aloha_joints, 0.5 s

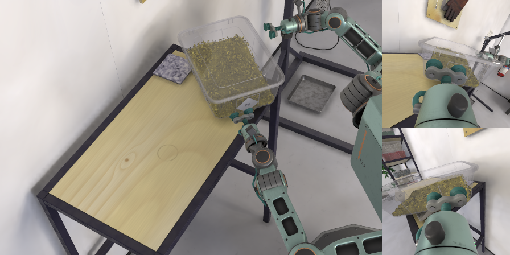R joints 125 147 95 108 45 -37 67, 230 -672 138, 100 9 4, 9 -100 0, 40. L joints 75 -2 94 93 -3 9 74, 439 -317 140, 9 -99 11, -100 -9 0, 40. Torso joints 675. Camera 775 782 1459, -10 -63 -77, -97 23 -7
[1.308, -0.030, 1.641, 1.631, -0.057, 0.150, 1.293, 1.00, 2.182, 2.560, 1.650, 1.890, 0.785, -0.646, 1.175, 1.00, 0.675]

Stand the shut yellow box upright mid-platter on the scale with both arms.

[1.309, -0.019, 1.643, 1.644, -0.055, 0.149, 1.295, 1.00, 2.194, 2.562, 1.667, 1.883, 0.816, -0.654, 1.163, 1.00, 0.675]
